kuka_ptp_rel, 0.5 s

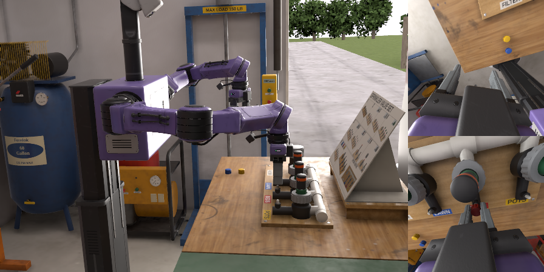R joints 92 34 84 89 -56 -102 87, 540 -127 76, -1 0 -100, 0 -100 0, 23. L joints 133 80 61 126 -37 -118 56, 390 310 186, 0 0 -100, -49 -87 0, 69. Torso joints 751. Base. Camera 536 -1516 553, -16 96 -23, 99 15 -4

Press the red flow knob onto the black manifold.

R: PTP_REL {A1 -1.31, A2 0.14, A3 0.93, A4 0.11, A5 -0.98, A6 -0.26, A7 0.20}
R: GRIP(0.0)
